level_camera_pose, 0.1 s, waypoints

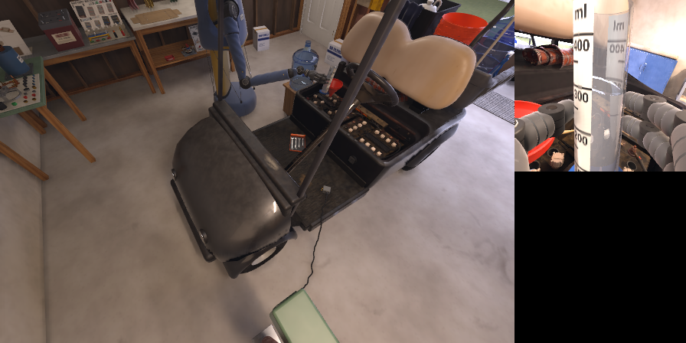R 627 1071 1786, 89 7 -45, -42 -21 -88, 50, tips 0 -39 176, 15 34 178, -15 35 178. Base. Camera 1822, 0 81 59, 100 0 0
R657768697589507455458479412050t500500500i500500500m500500500 B500500500

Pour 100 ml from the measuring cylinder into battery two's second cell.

R658770698589510455459473413036t500526492i500478494m500476493
